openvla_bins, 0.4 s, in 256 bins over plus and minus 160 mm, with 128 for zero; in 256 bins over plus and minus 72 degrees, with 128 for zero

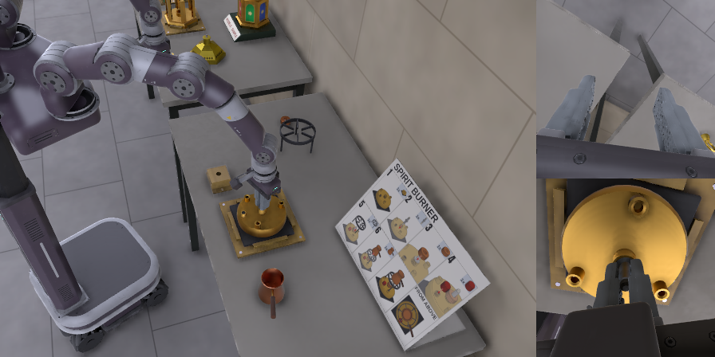R -17 71 1450, -4 67 74, 66 58 -48, 12. L -361 -352 1639, -5 67 74, -66 -58 48, 60. Base. Camera 1222, 5 -67 -74

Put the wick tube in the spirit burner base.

128 129 129 128 128 128 1 128 128 128 128 128 128 163 128 128 128
